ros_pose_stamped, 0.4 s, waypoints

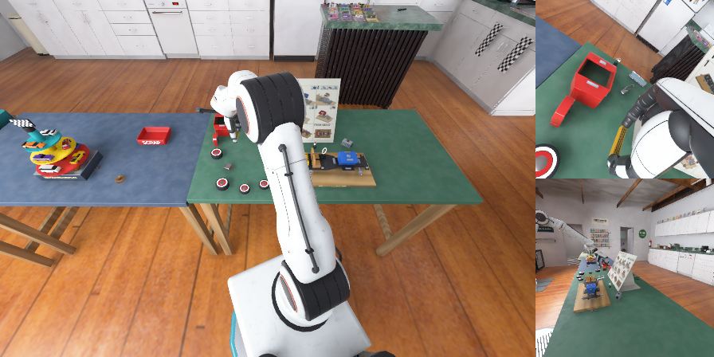R 783 -41 85, 1 0 -100, 86 -50 0, 32, tips 21 30 177, 21 103 178, 9 62 94, -14 58 84, -30 58 76. Base. Camera 12 127 733, 56 -24 -79, -39 -92 0
pose: {position: {x: 0.7832, y: -0.0414, z: 0.0854}, orientation: {x: 0.867, y: 0.499, z: 0.003, w: 0.001}}
gripper: {position: 0.0317}
thumb: {thumb_x: 0.0214, thumb_y: 0.0298, thumb_z: 0.1765}
index: {index_x: 0.0213, index_y: 0.1033, index_z: 0.1777}
middle: {middle_x: 0.0089, middle_y: 0.0622, middle_z: 0.0939}
ring: {ring_x: -0.0141, ring_y: 0.0578, ring_z: 0.0840}
little: {little_x: -0.0303, little_y: 0.0581, little_z: 0.0758}
base: {forward: 0.0000, left: 0.0000, turn_left: 0.000}

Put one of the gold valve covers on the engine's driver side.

pose: {position: {x: 0.7186, y: -0.1245, z: 0.1492}, orientation: {x: 0.932, y: 0.363, z: 0.000, w: 0.000}}
gripper: {position: 0.0172}
thumb: {thumb_x: 0.0223, thumb_y: 0.0475, thumb_z: 0.1734}
index: {index_x: 0.0235, index_y: 0.0872, index_z: 0.1748}
middle: {middle_x: 0.0090, middle_y: 0.0645, middle_z: 0.0893}
ring: {ring_x: -0.0148, ring_y: 0.0603, ring_z: 0.0796}
little: {little_x: -0.0305, little_y: 0.0597, little_z: 0.0718}
